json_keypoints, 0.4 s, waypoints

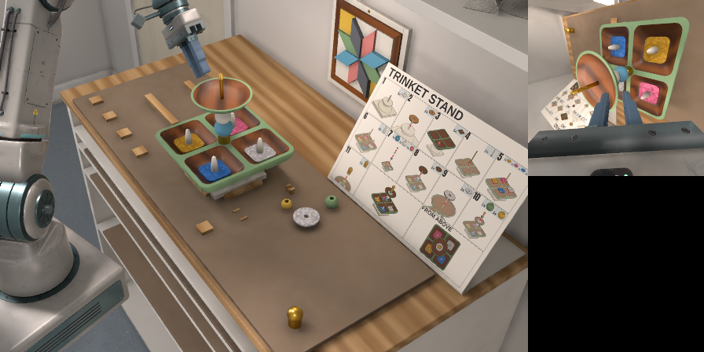R 570 49 253, -13 -65 -75, 13 74 -66, 20. Base. Camera -283 -844 995, 58 49 -65, 64 -77 0
{"arm": {"points": [586.0, 126.6, 343.1, 567.8, 34.1, 266.2, 572.9, 63.7, 239.8]}, "base": [0.0, 0.0, 0.000]}

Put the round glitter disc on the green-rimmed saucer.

{"arm": {"points": [648.6, 96.5, 358.1, 626.6, 9.2, 276.1, 633.2, 40.1, 251.4]}, "base": [0.1, 0.0, 0.000]}
